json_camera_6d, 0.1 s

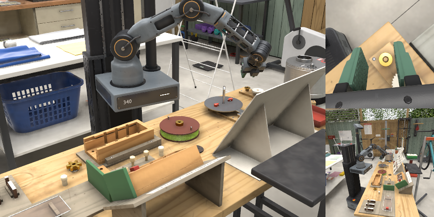R 394 -164 1650, -6 37 93, 99 -7 9, 38. Base. Camera 630, -2 -91 -41
{"arm": {"position": [0.394, -0.164, 1.650], "rotation": [-0.101, -0.925, 0.367, 0.993, -0.072, 0.093], "gripper": 0.038}, "base": [0.000, 0.000, 0.000]}

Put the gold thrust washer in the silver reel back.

{"arm": {"position": [0.398, -0.149, 1.663], "rotation": [-0.115, -0.931, 0.347, 0.990, -0.080, 0.113], "gripper": 0.038}, "base": [0.000, 0.000, 0.000]}
